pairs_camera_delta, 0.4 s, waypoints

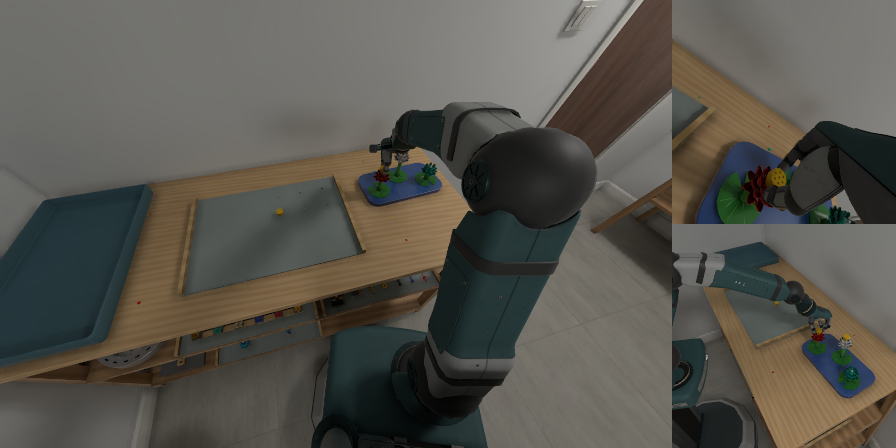R 164 -191 760, 0 61 79, -1 -79 61, 12, tips 16 28 125, 15 65 125, 7 45 70. Camera 615, 0 -61 -80

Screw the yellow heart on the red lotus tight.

position x=+0 y=+0 z=+0 rotation rx=+0.0 ry=-0.2 rz=+0.0 grip=-4 thumb thumb_x=-16 thumb_y=+4 thumb_z=+0 index index_x=+16 index_y=-4 index_z=+0 middle middle_x=+0 middle_y=+0 middle_z=-1
